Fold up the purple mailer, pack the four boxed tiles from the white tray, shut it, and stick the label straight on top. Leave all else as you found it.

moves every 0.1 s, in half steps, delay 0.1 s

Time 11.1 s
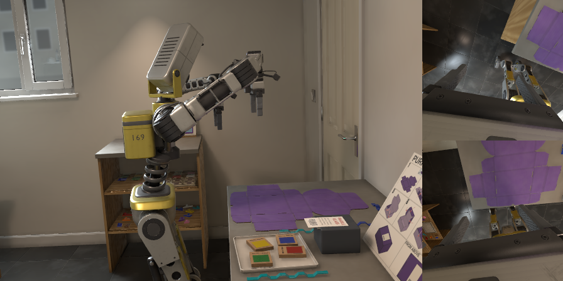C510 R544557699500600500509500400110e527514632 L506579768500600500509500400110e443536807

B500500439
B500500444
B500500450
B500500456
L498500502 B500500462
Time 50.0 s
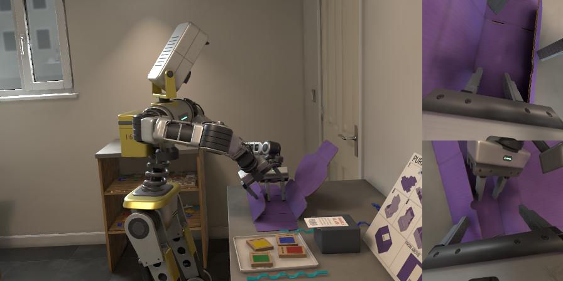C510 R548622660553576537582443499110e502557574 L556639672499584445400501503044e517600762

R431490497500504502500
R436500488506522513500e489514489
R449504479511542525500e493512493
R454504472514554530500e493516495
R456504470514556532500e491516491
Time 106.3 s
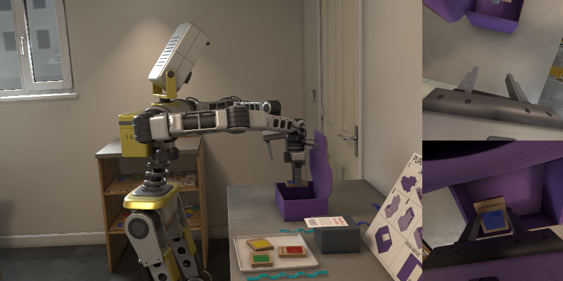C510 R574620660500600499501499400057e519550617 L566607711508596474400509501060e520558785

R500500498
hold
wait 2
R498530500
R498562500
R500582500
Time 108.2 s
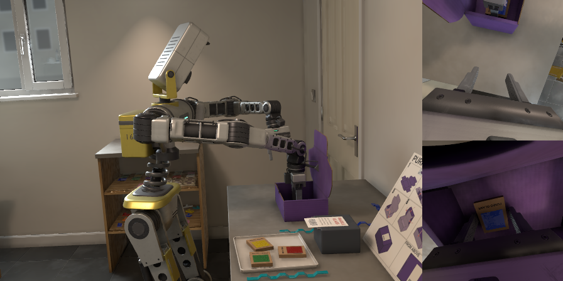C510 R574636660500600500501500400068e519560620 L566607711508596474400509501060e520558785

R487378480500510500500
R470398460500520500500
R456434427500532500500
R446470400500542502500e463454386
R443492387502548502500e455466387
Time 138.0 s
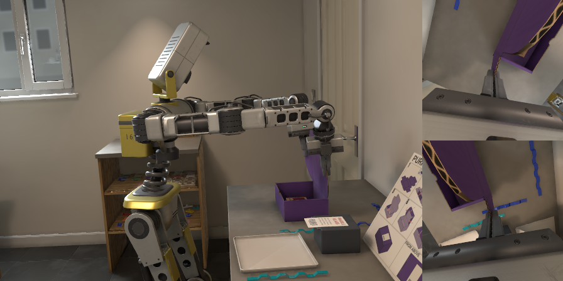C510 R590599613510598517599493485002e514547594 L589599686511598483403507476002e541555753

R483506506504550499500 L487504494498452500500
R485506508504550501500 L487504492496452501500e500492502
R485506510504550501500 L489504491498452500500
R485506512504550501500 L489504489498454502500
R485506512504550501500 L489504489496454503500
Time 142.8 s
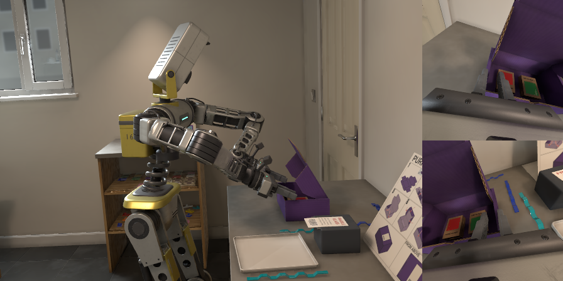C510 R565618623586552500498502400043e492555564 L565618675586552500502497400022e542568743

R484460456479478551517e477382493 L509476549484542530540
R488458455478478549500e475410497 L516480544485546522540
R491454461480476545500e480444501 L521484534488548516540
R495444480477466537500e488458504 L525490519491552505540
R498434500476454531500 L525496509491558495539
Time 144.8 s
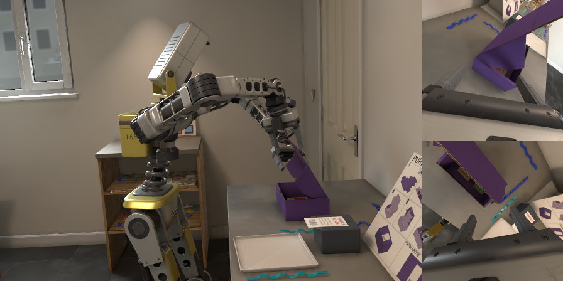C510 R563579625525597500585478452075e496521578 L579613687519555419407483468110e529540773

R533458597490464497500e543476581 L526506495493550493500e532550466
R537454614490460497500e547482595 L531516488495550493500e540562448
R537456614490460497500e544490601 L527520474495540495500e537562441
R539458612490460497500e539498608 L513522464497522496500e524548454
R544464601490464497500e533506609 L502520467
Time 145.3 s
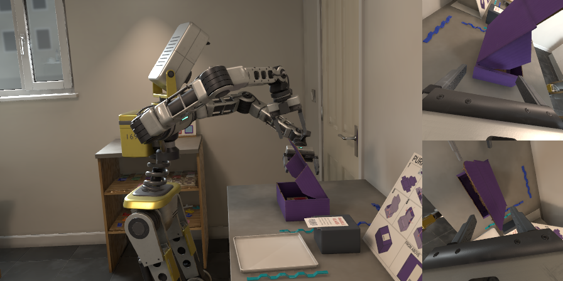C510 R571569648526597500595474482075e505517597 L585616684490551414401488504110e536552763

R552480574494478497500e527518597 L500510482
R560496544e524528588
R564502530
R545502520
R519500510
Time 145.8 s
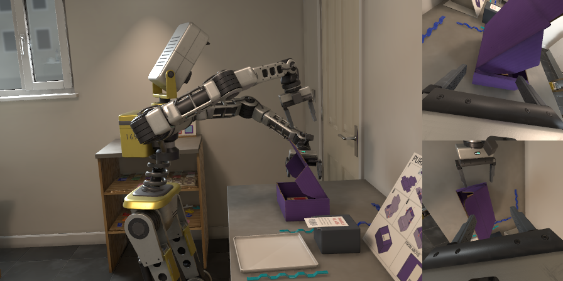C510 R585564666527596500596473500075e513523625 L585618679488551415401489507110e538555759

hold
hold
hold
R502500500500500500500
R500506498 L497504494
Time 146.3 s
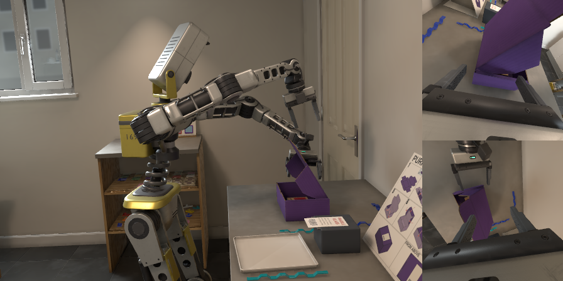C510 R587564668528596500596472500075e513525628 L585618680488551415401489507110e538555759

R496522499 L495516474
R496538499 L488524457
R498548498 L487522459
R490550499 L486514474
R460548501e495490450 L490508489
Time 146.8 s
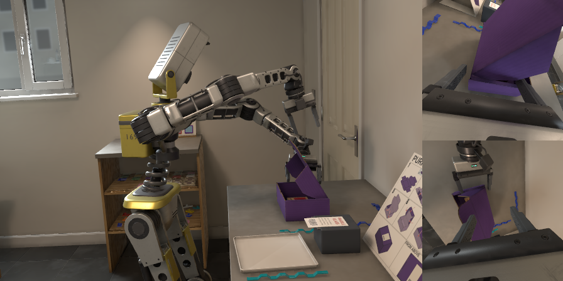C510 R587572667528596500596472500075e514527625 L583622673488551415401489507110e539558756

R432548501e490478437
R435544499500500498500
R456540500499498494500
R472542502
R482546500
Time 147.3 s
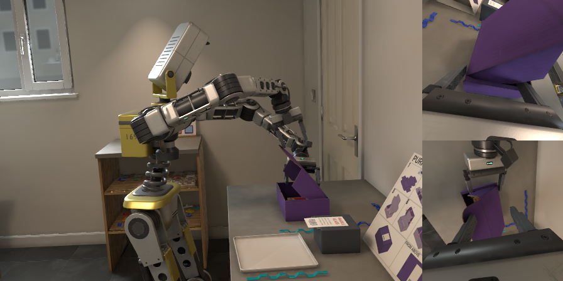C510 R574584667531595500595469500075e512524611 L582624671488551415401489507110e539558756

R494552501500500500500
R504552501
R516546500e509522509
R524538499500500500485e510520515
R524528499499500510500
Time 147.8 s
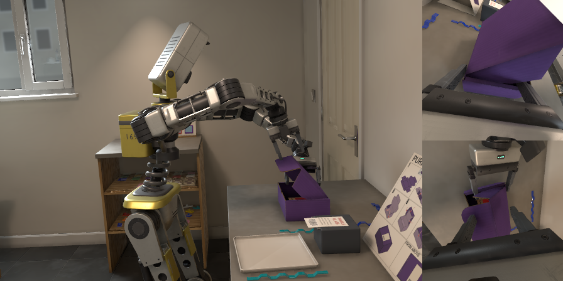C510 R572595667530595500595470500075e514528611 L583623671489551415401490507110e539558756

R520520499499500526500
R516516500501500534500
R512514500501500536497 L498502500
R508510501501498524500 L499498508499514510500
L502494518498530518500
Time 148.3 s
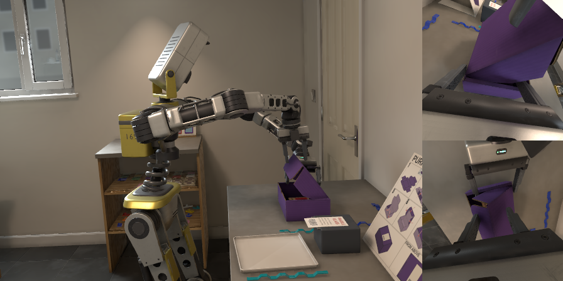C510 R576600667504600499600496500058e518540623 L583623671488551415401489508110e540558754

R502508500499500496494 L503492520499534520500
R490518499500500484500 L502494512498520514500
R478530501501500474496 L499498504
R472538500499500466500e488468443
R476542499499500460500e487466459
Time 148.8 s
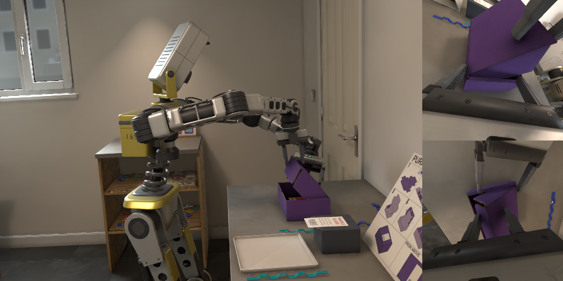C510 R573603667512599500599488500049e517537616 L584621675467546418406478526110e542563744

R480540501501500460500e489470475
R484536500501498464500
R486532500500498470500
R488528500499500476505
R490528501500500482500
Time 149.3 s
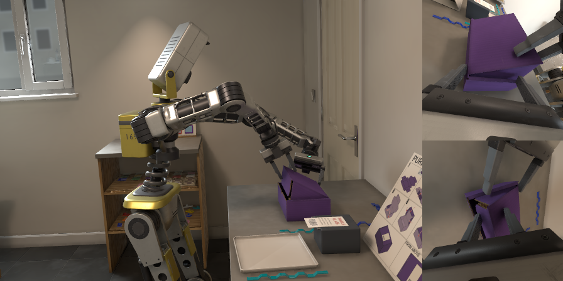C510 R567614667546589500589454500051e515530611 L583621675467546418406478525110e542563745

R490526501501500490517 L500500502502498500500
R482522500500500514500 L507496509501490494500
R478512501499500536504 L515488520502480488500
R478514501500500546500 L515480534502476484500
R480520501502500546500e508530503 L509476539502476486500
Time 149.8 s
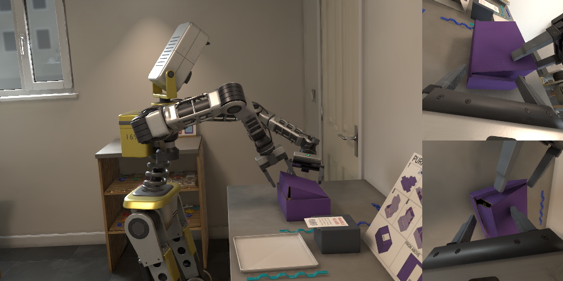C510 R563619667538593499593462500076e516534610 L585619678478549416403483516110e540558755

R486526500500500542500e511542511 L503484526501484492500
R490526501499498536500e512548515
R494524501501498524500e508534511
R496516501
R498508500
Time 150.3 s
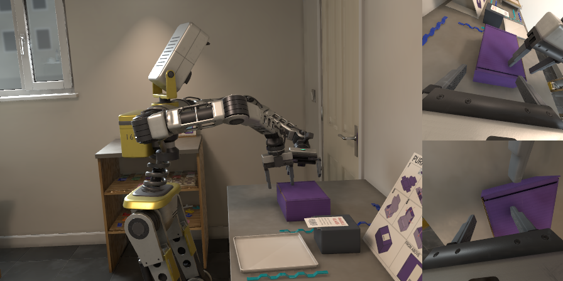C510 R561624667510600500600490500076e518541613 L586617682489551415401488506110e537555761

hold
hold
R498478500 L501468524
R496446501 L500438544504500499460
R491414495 L496442533524500495460
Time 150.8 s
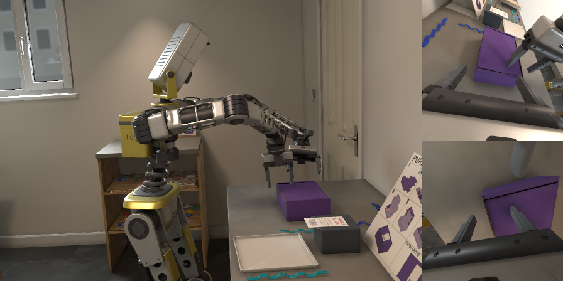C510 R561621667509600500600491500076e518541612 L586612685489551415401488506110e536553763

R482406484500500498464e480438470 L489466508543500492460e492430499
R482428444500500486500e468432438 L491478493553498491460e496434484
R485456405500502472500 L491482493555498491460e502434469
R485470385499502466500 L491480495555498491470e504434457
R484472381499500464500 L491480495555498491500e503438447
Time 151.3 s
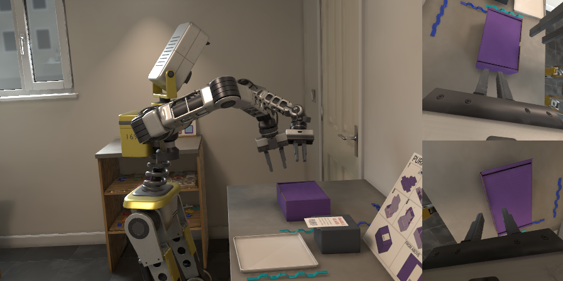C510 R557603653523597500597477500040e510526598 L583604687494582443400494502004e534536763

R486472383499500464500 L491480495555498491500e504448441
R487474385499500466500 L492482497551496491500e506460439
R485480385499500466500e409518395 L496488497534498496500e502476457
R484488383499500466500e400556388 Le502494484
R486502383499502464500e391590391
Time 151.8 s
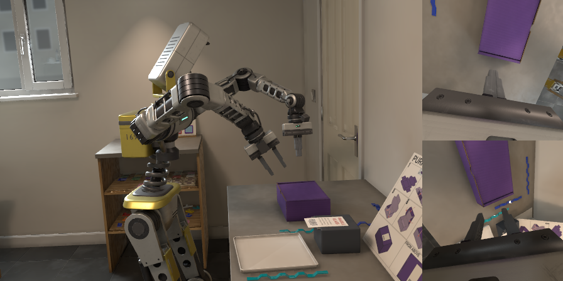C510 R553596621554584500584446500040e488521570 L582599686501598480400500499000e535524749

R487514385499502464500e381602409
R486524383497502464500e374602432
R486528383497502464500e369596455
R488530382499502464500
R491528384499502464500
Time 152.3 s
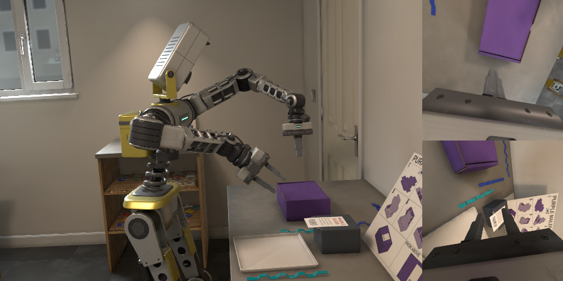C510 R549602587581559499559419499040e449550547 L582599686500598479400500499000e536524749

R502536391498502468500
R513544403499502476500
R527542442498500488500
R534532481 L500500500
R524514501
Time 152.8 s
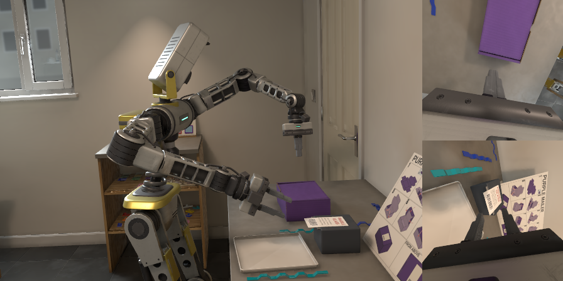C510 R553612568590544498544410499040e443555547 L582599686500598479400500499000e536524749

R508504501
hold
hold
hold
R512512498500500488500
R524526497499500476500e521538503
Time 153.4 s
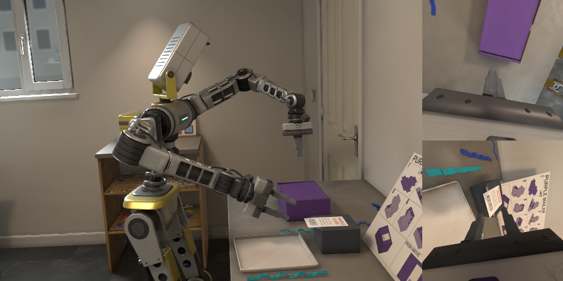C510 R554613568590544498544410499040e445556547 L582599686500598479400500499000e535524749

R526534501498500472500e523550505
R526530501501500474490e525554509
R533522502502500484500
R540516501499500494500
R544510500
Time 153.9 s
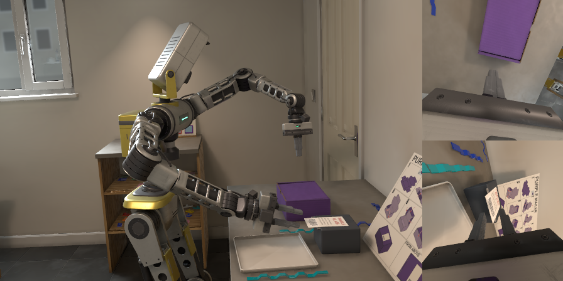C510 R563620567597524498524403499030e454568549 L582599686500598479400500499000e536524749

R536510499
R520506499
R506502499500500500470
R500500500
hold
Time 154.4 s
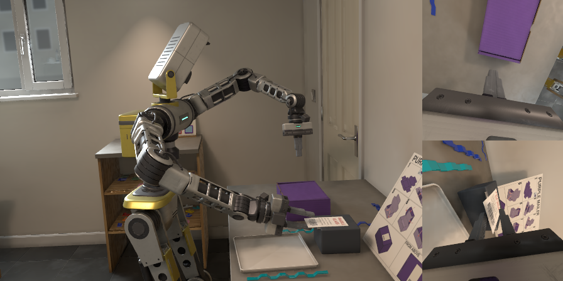C510 R569622567597524497524403500015e458570550 L582599686500598479400500499000e536524749

hold
hold
hold
hold
hold
R498494500
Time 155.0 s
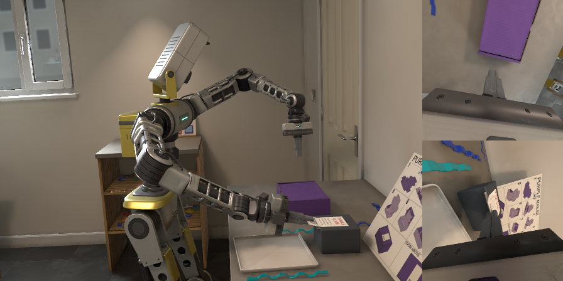C510 R569621567597523497523403500000e458570550 L582599686500598479400500499000e536524749

R498486500
R494472501
R486464500
R478450499
R468440504
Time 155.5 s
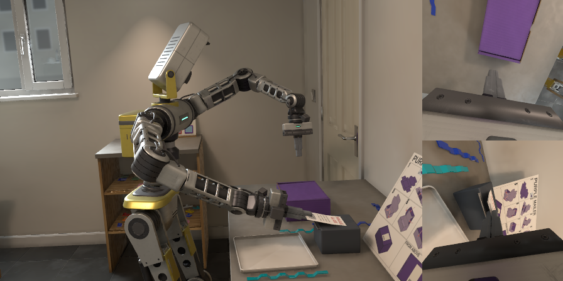C510 R567615567597524497524403500000e453566548 L582599686500598479400500499000e536524749

R457430526
R455430552500498500500
R479452587
R509480614e559506504
R525496628500498500500e594516512
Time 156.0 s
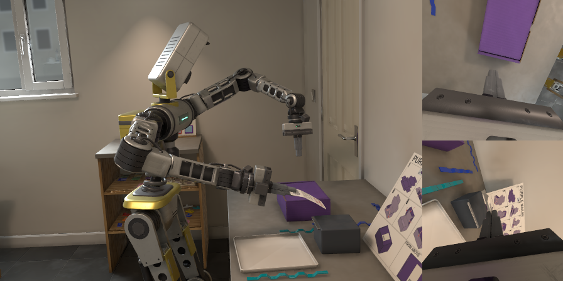C510 R559600578597524498524403500000e447560547 L581599686500598479400500499000e536524749

R525496628e604522521
R523496628500498500500e609526532
R523496628e613530546
R525498630e615534559
R525498628500498500500e610530572
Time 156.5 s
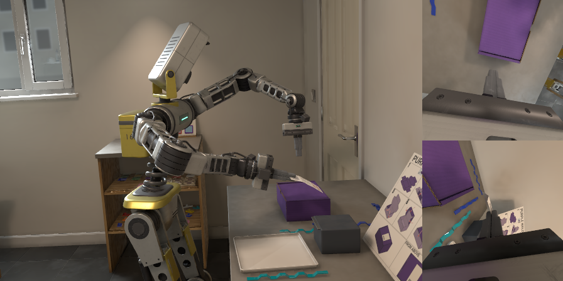C510 R565599613597524499524403500000e475566554 L582599686500598479400500499000e536524749

R523498628e604528583
R520504620e590526587
R515520585
R508530543
R502524514
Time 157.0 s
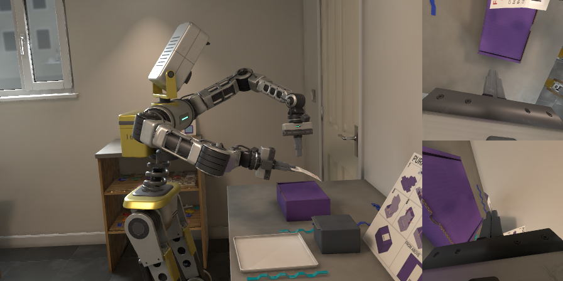C510 R571602645597524500524403501000e500575577 L582599686500598479400500499000e536524749

L500500500
hold
hold
hold
hold
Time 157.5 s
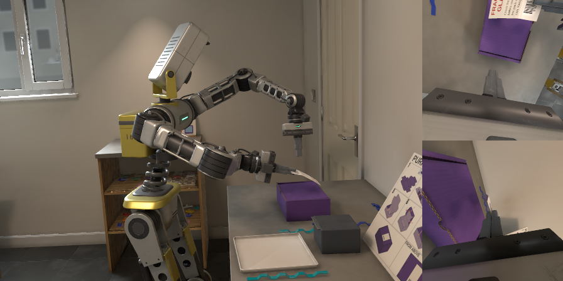C510 R571604646597524500524403501000e500576577 L582599686500598479400500499000e536524749

hold
R498526500502498500500 L508516451506500499500e520520453
R496552501 L517530401510500499500e533534399
R494558497 L520540376514500500500
R492544499 L520538380514500500500
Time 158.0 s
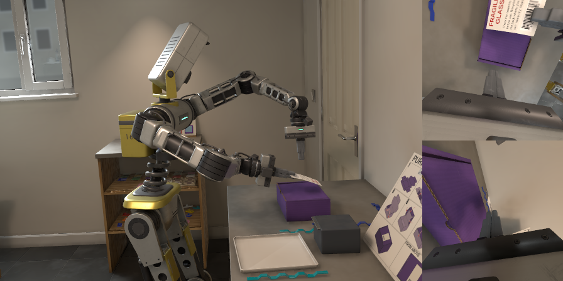C510 R570611645597524501524403500000e498580577 L584603673500599484400500499000e541530731

R490532501 L516540393510500499500
R490526501 L515544403508500499500
R494520499 L512554422506500499500
R496518499 L505564445
R496514501 L503560473
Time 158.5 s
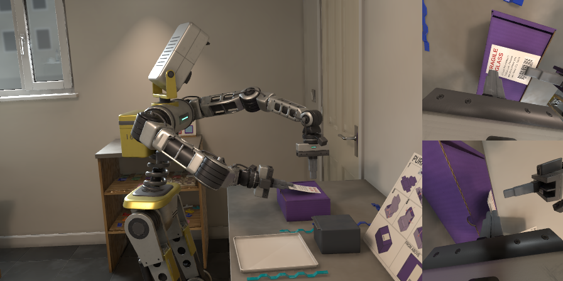C510 R568618645597524501524403500000e497584578 L588616648500600493400500499000e538548701

L501544492
L502524500
hold
hold
R500496500502500500516
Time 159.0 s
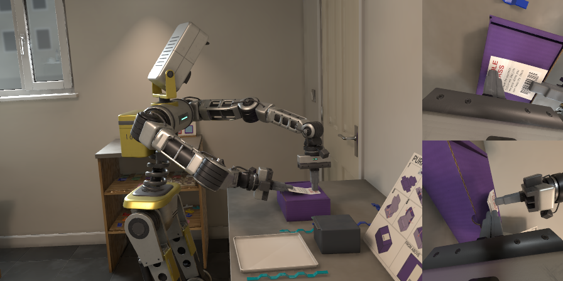C510 R568620645597524501524403500000e497585578 L588622645501600493400500499000e538552698

R500492500
hold
R494498501
R476498499e497496494
R455500498500500502500
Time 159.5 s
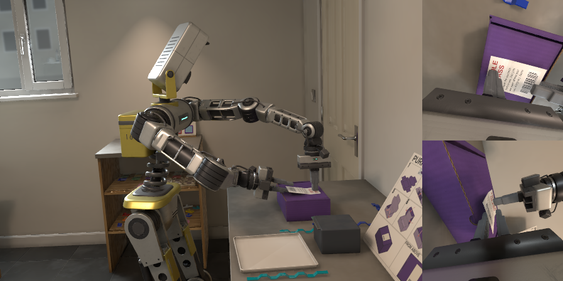C510 R568618646597523501523403499016e497585578 L588622645500600493400500499000e538552698

R441504498499500506500
R439516500499500510484
R470536500499500510500 L500514500
R506546499499500506500 L498514500
R514534502499500504500 L482516500500500502500e509496521
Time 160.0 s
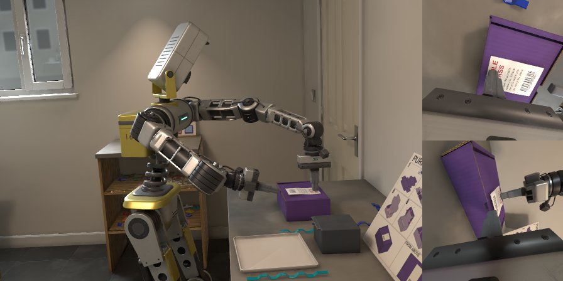C510 R555622645596529501529404500000e493587576 L588622645501600493400501499000e537552698

R508514501 L464518499501500504500
R502502500 L449518499
L437518498
L435518499501502508500
L435518499
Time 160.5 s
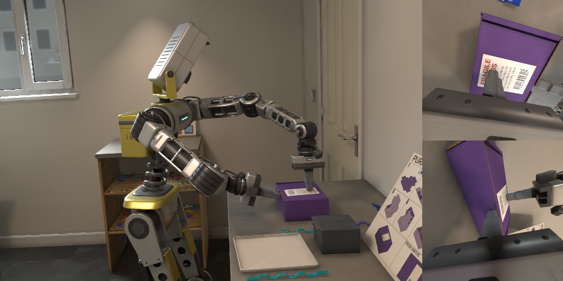C510 R556626645595531501531405501000e493588577 L580623646502600493400502498000e540545706

L437518498
L435518499499500510500
L435518499
L439518500
L454518500
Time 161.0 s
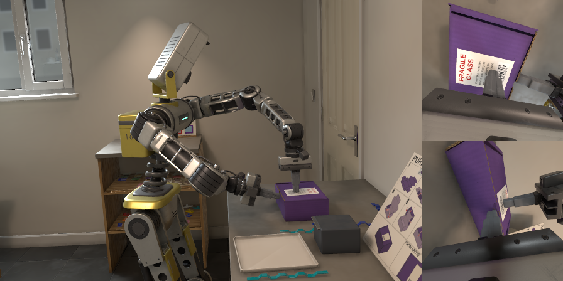C510 R556626645595531501531405501000e493588577 L569623645500600492400500498000e540539710

hold
hold
L482516500
hold
hold
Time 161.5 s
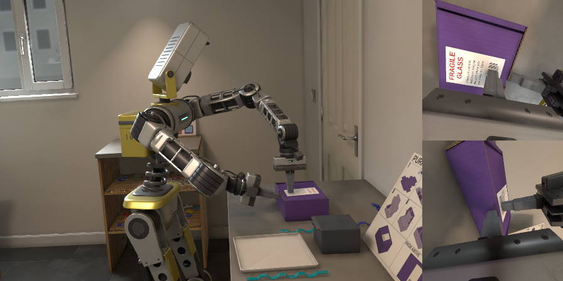C510 R556626645595531501531405501000e493588577 L566623645500600492400500499000e540539710

R492474457501500520540e490450457 L485470506
R479448416499500540540 L486428518501500506540
R479430402500500546540 L500410544500500502540
R492426408500500546540 L498426573500500502540
R503426415500500544537 L500440591500500502540
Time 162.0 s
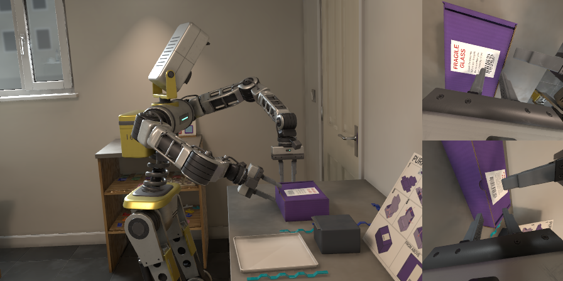C510 R553615629583555500555417501057e484567560 L564610652497600493400497499054e539528721

R502432423499500538500 L501446597
R500446441500500530500 L499454587
R501464462501500520500 L499462571
R499484480501500510500 L499474553
L499482536
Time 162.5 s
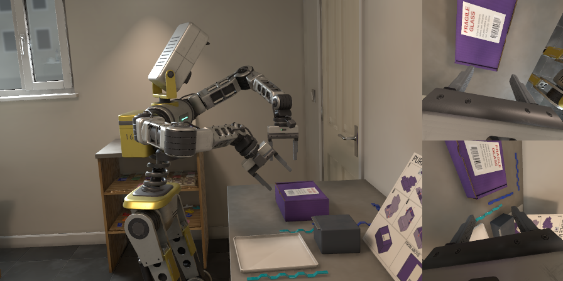C510 R553601614566575501575434501080e477554554 L564598673497600493400497499080e536521739

L501490520
L501496508
hold
hold
hold
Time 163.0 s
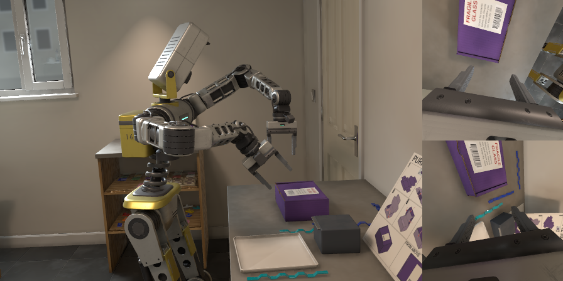C510 R553601613565576501576435501080e476553554 L563595678496600493400496499080e535520744

hold
hold
hold
hold
hold
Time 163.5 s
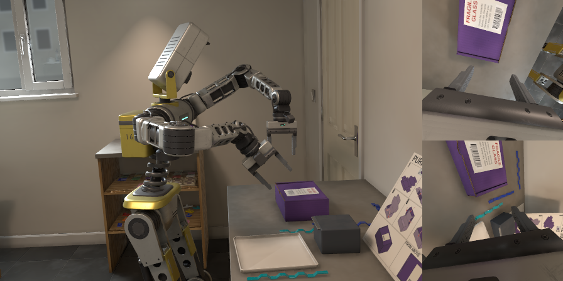C510 R553601613565576501576435501080e476553554 L563595678496600493400496499080e535520743

hold
hold
hold
hold
hold
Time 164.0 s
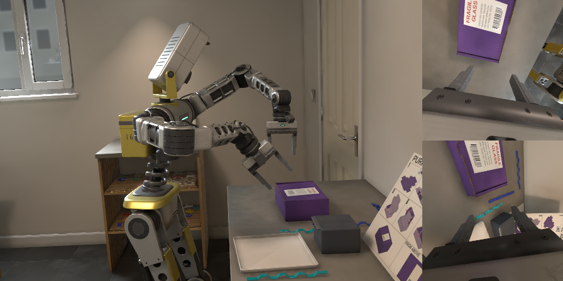C510 R553601613565576501576435501080e476553554 L563595678496600493400496499080e535520743

done
